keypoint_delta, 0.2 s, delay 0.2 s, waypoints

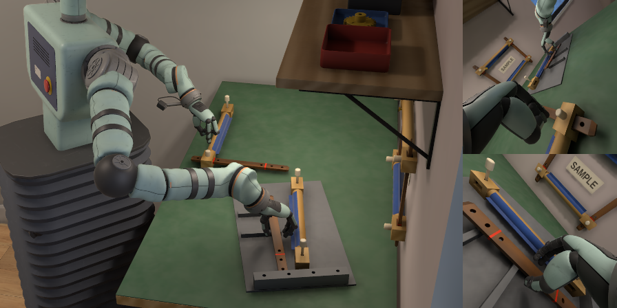R 101 1049 1322, -1 100 9, 100 0 8, 30, tips 12 18 105, 20 60 105, 6 61 105. L -73 1011 1700, 19 97 -18, -71 26 65, 0, tips 18 -37 68, 15 -39 104, 5 -37 63. Base. Camera 1084, 0 53 85, 100 1 0

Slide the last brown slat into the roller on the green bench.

R500508500514500502486500500t500506500i500495500m500495500 L505495539503500504506500508t500499501i500499500m500500500 B501500500
